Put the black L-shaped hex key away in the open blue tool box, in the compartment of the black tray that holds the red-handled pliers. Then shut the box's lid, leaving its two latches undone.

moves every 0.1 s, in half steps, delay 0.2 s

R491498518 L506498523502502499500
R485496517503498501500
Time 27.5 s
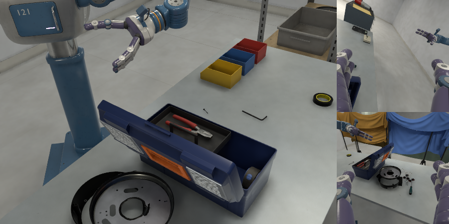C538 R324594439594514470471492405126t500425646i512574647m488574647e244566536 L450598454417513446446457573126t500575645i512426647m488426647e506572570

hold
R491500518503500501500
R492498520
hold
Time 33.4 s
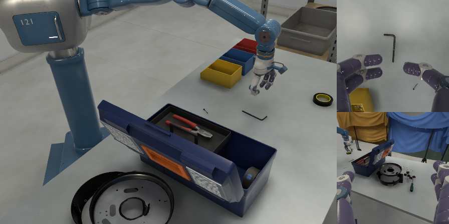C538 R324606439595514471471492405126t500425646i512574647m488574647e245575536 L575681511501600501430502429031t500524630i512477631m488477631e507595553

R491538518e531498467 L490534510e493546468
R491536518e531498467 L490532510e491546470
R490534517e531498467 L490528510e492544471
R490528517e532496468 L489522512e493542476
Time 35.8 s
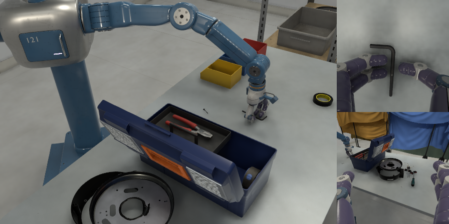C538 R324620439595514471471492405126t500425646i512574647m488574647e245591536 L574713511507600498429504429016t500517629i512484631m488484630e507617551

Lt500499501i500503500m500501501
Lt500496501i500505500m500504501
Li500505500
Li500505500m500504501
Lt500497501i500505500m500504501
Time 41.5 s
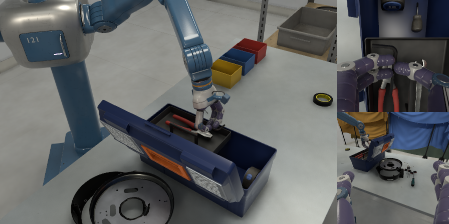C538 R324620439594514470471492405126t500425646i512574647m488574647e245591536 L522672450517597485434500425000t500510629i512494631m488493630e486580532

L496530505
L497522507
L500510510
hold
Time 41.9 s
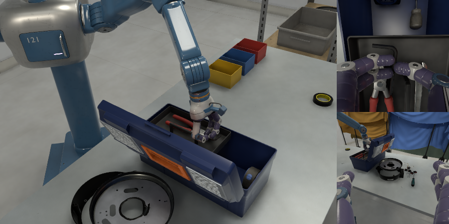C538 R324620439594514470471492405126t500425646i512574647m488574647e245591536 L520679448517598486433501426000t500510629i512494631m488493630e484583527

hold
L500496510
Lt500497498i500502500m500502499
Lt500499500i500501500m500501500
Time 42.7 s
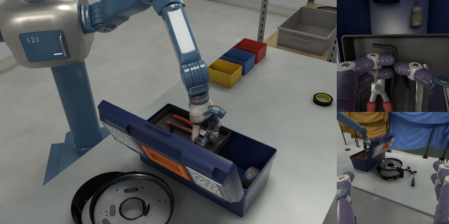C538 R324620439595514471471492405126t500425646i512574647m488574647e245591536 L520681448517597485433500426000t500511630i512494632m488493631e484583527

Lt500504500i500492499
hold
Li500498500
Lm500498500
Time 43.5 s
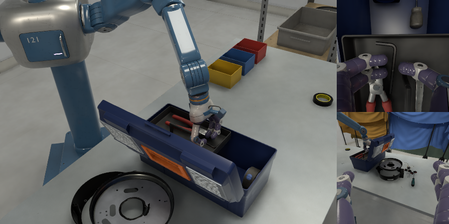C538 R324620439595514471471492405126t500425646i512574647m488574647e245591536 L520681448517597485433500426016t500517630i512484631m488484630e484583527

hold
L501478509t500511500i500488500m500486500
L501456509t500519505i500476510m500470510
L499434506501498497500t500526514i500470515m500468515
L497422502499498496500t500525515m500479513
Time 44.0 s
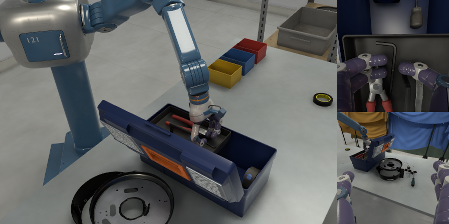C538 R324620439595514471471492405126t500425646i512574647m488574647e245591536 L520680448517597485433500426020t500519630i512482631m488482631e484583527

L497410495496498491500t500517510
L494400487494498487500i500493502m500496502
L489398484494496487500
L486398480493494486500i500497501
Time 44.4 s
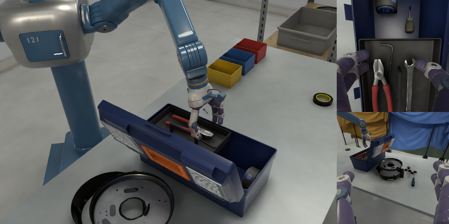C538 R324620439595514471471492405126t500425646i512574647m488574647e245591536 L520663446520596484433501425079t500548645i512453645m488451646e481576531

L481402476491494484500t500502500
L476406468490494482500
L464414459490494482500t500501500
L451426451489494484500
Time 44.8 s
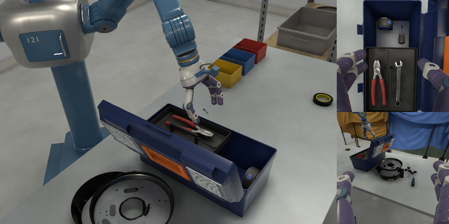C538 R324620439595514471471492405126t500425646i512574647m488574647e245591536 L517642439531593479436504423085t500551646i512449646m488449646e473567532

L441446446489496484500
L432458440488498486500
L427474441488500489500
L428486445489502491500
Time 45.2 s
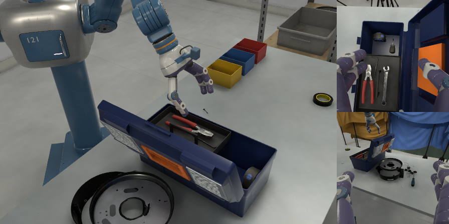C538 R324620439594514470471492405126t500425646i512574647m488574647e245591536 L507625427544586473440506420086t500552646i512449647m488449646e459563525

L437494454490502492500
L448496463492502496500
L460496474495502496500
L473498485496502498500
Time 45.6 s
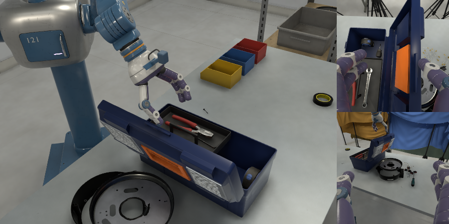C538 R324620439594514470471492405126t500425646i512574647m488574647e245591536 L492621413550580467440505420086t500552646i512449647m488449646e446565517

L485500496497500499500
hold
hold
hold
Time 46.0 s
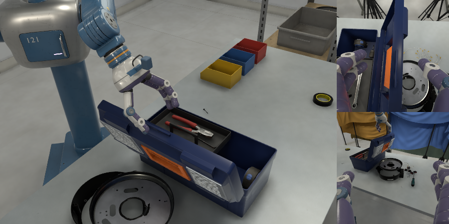C538 R324620439594514471471492405126t500425646i512574647m488574647e245591536 L486621408551578465439504421086t500552646i512449647m488449646e441567513

hold
L505516507501500497500
L511536505502500496500
L515552504505500497500
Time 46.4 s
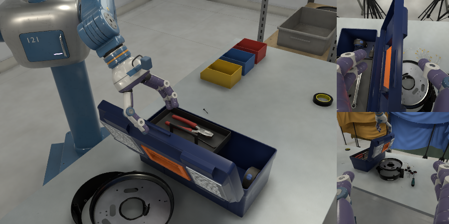C538 R324620439595514471471492405126t500425646i512574647m488574647e245591536 L485621408551578465439504421086t500552646i512449647m488449646e441567513

L516556506505500497500
L518556509504502495500
L523548516505502494500
L529520531507500493500
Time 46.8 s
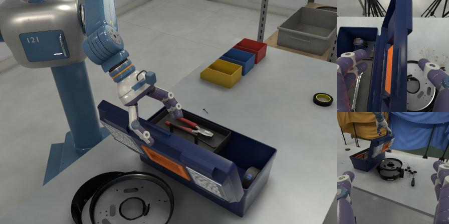C538 R324620439594514471471492405126t500425646i512574647m488574647e245591536 L488630407553578467439507421086t500552646i512449647m488449646e443571510

L532492543509498492500
L535482551509498492500
L541486556508500494500t500495500
L542492554507500495500
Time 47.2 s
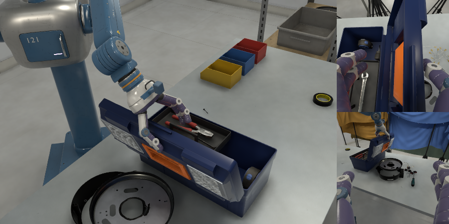C538 R324620439595514471471492404126t500425646i512574647m488574647e245591536 L494636411557577470439515422090t500556645i512449647m488449646e446570511

L541494549t500494500
L535496547500498500500t500495501
L531500544498498501500
L531504544496498505500
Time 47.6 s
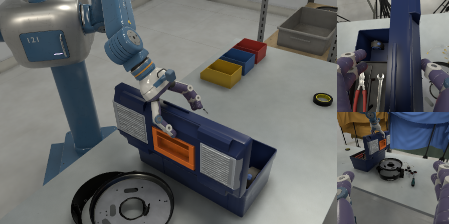C538 R324620439595514471472492404126t500425646i512574647m488574647e245591536 L501635421559576473439519423088t500554645i512449647m488449646e451565518

L531506542494498509500
L529508538490498514500
L528512537489500520500t500501500
L527514540488500525500t500502500
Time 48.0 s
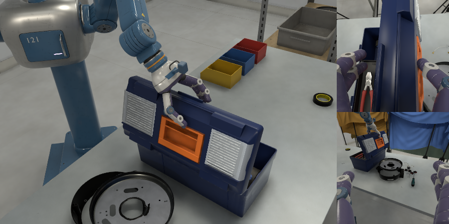C538 R324620439595514471472492404126t500425646i512574647m488574647e245591536 L507635429556577471439516422084t500550646i512449647m488449646e459562527

L527516540486498529500
L530520540486498532500t500502499
L531524542486502532500
L530526540487504534500t500501500
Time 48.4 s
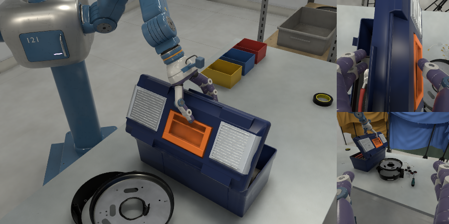C538 R324620439595514471472492404126t500425646i512574647m488574647e245591536 L514639436541583463438495422085t500551646i512449647m488449646e473563538

L528530541488504532500
L526530541488504532500i500502500
L524532539489504534500
L523532537489506534500
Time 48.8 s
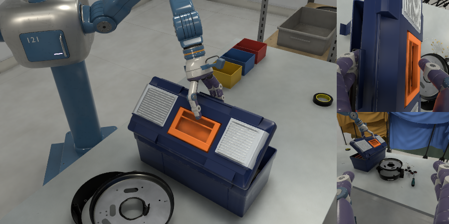C538 R324620439595514471472492404126t500425646i512574647m488574647e245591536 L519645443518586452440471425087t500552646i512448646m488449646e489573551

L521534537491510533500i500503500
L518532536490510531500
L515530536490510528500
L513524533491510526500
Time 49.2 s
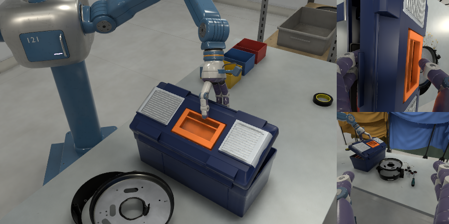C538 R324620439595514471472492404126t500425646i512574647m488574647e245591536 L524653448494583445446451432087t500552646i512448646m488449646e500586559

L512520531491510523500i500503501
L510516529494508519500
L510514529495508518500
L507510527496506512500
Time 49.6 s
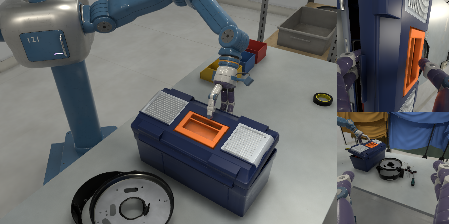C538 R324620439595514471471492405126t500425646i512574647m488574647e245591536 L528660452473575440453435440087t500552646i512449646m488449646e504596560

L505506525497504509500
L504502527497502507500
L505502528496500505500
L506500530i500502499m500501500
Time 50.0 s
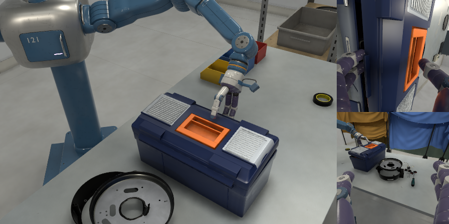C538 R324620439594514471471492405126t500425646i512574647m488574647e245591536 L530663454463570439457429445086t500552646i512449647m488449646e505599557

L504498531
L504494531500500500500
L504492531i500501500
L501494526i500499500
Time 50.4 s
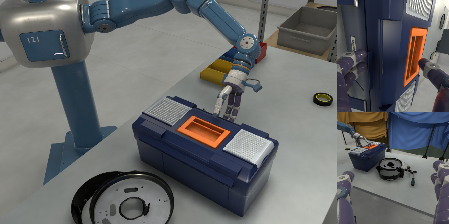C538 R324620439595514471472492405126t500425646i512574647m488574647e245591536 L532665458460567437459426447086t500552646i512450647m488448646e506602559

Li500498500
hold
hold
hold
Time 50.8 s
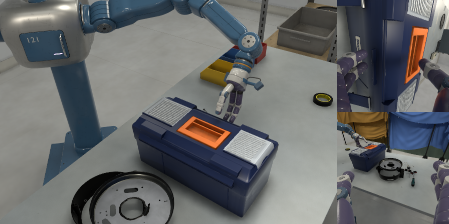C538 R324620439595514471471492405126t500425646i512574647m488574647e245591536 L534664460460567437459426447086t500552646i512450646m488449646e506603560

L491476518505500497500t500505499i500494500m500495500
L488456521512500492500t500514500i500483500m500484500
L486438522519502489500
L485426525523502487500t500511500i500489500
L483418524524502486500t500506500
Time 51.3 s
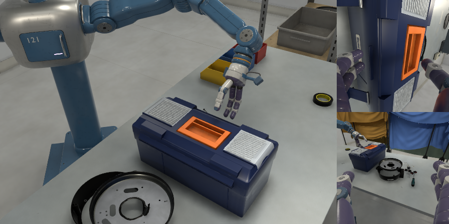C538 R324620439595514471472492405126t500425646i512574647m488574647e245591536 L533661460462570440457429444097t500557646i512444647m488444647e506601562

L483414524526502485500
L483420521526502485500t500501500m500499500
L485430520523502487500
L487448516518502490500
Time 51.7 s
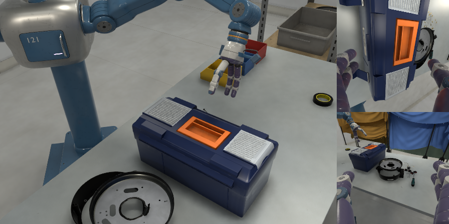C538 R324620439595514471471492405126t500425646i512574647m488574647e245591536 L531642463471585457448448433119t500569646i512432647m488433646e502589560

L492464513513502494500
L496480512
hold
hold
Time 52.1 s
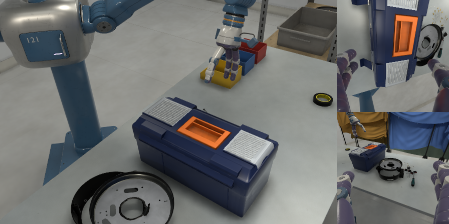C538 R324620439595514471471492405126t500425646i512574647m488574647e245591536 L529632464476592468443460428119t500569646i512432647m488432646e496580554

hold
hold
hold
hold
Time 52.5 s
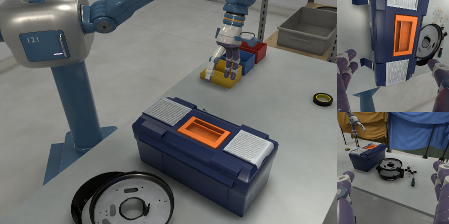C538 R324620439595514471471492405126t500425646i512574647m488574647e245591536 L529632464476591468443460428119t500569646i512432647m488432646e495580553

hold
L496498512
hold
hold
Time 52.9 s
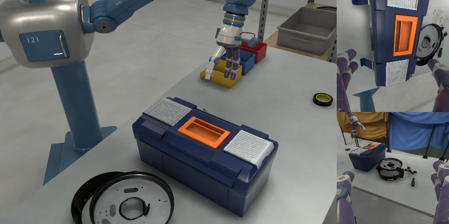C538 R324620439595514471471492405126t500425646i512574647m488574647e245591536 L529632464476591468443460428119t500569646i512432647m488432646e495580553

hold
hold
hold
hold
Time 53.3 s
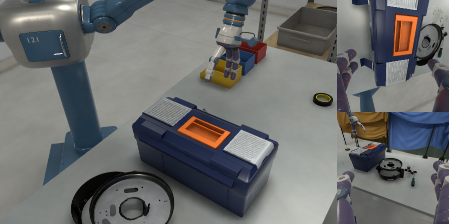C538 R324620439595514471471492405126t500425646i512574647m488574647e245591536 L529632465476591468443460428119t500569646i512432647m488432646e495580553

done
